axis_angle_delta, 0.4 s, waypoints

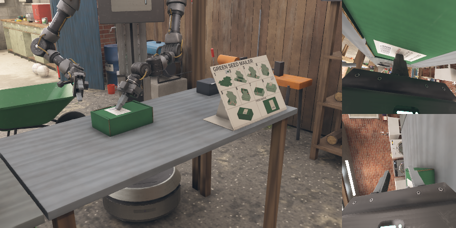R 486 -276 153, 97 16 -18, -15 -21 -97, 50. L 549 -108 94, 41 -56 -71, 81 59 0, 0. Base. Camera 1993 -97 574, -93 15 -34, 17 99 -2

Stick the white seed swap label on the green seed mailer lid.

right position: 0.0 -0.1 -0.1
left position: -2.4 -1.5 2.3; rotation: 0.69 0.72 -0.08 0.5; gripper: 0.0
base: 0.0 0.0 0.0
